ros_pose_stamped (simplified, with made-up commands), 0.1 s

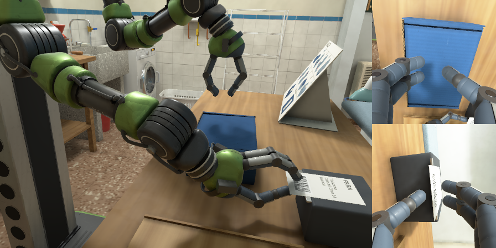R 744 -291 938, 95 28 -13, 14 0 99, 21, tips 0 -20 145, 12 19 147, -12 19 147. L 592 -24 1026, 3 -4 -100, 100 4 3, 23, tips 0 19 146, 12 -21 147, -12 -20 147. Base. Camera 666 -734 1206, -22 90 -37, 97 25 3
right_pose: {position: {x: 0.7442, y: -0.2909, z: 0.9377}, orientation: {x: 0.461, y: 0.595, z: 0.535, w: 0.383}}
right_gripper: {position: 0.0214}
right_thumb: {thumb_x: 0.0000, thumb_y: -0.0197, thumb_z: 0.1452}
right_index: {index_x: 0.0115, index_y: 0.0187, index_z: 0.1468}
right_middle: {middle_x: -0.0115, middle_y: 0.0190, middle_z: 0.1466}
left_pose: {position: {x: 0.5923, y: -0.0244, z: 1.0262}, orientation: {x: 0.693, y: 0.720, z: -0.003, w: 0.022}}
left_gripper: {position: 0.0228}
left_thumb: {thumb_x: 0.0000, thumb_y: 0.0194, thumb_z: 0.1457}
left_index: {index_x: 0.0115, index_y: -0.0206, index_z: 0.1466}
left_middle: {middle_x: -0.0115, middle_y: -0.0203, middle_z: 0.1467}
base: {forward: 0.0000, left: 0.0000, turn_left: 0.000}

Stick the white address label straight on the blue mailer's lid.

right_pose: {position: {x: 0.7464, y: -0.2908, z: 0.9380}, orientation: {x: 0.463, y: 0.596, z: 0.533, w: 0.383}}
right_gripper: {position: 0.0132}
right_thumb: {thumb_x: 0.0000, thumb_y: -0.0157, thumb_z: 0.1452}
right_index: {index_x: 0.0115, index_y: 0.0137, index_z: 0.1468}
right_middle: {middle_x: -0.0115, middle_y: 0.0140, middle_z: 0.1466}
left_pose: {position: {x: 0.6182, y: 0.0131, z: 1.0557}, orientation: {x: 0.694, y: 0.719, z: 0.019, w: 0.031}}
left_gripper: {position: 0.0152}
left_thumb: {thumb_x: 0.0000, thumb_y: 0.0154, thumb_z: 0.1456}
left_index: {index_x: 0.0115, index_y: -0.0155, index_z: 0.1465}
left_middle: {middle_x: -0.0115, middle_y: -0.0151, middle_z: 0.1466}
base: {forward: 0.0002, left: 0.0001, turn_left: 0.000}
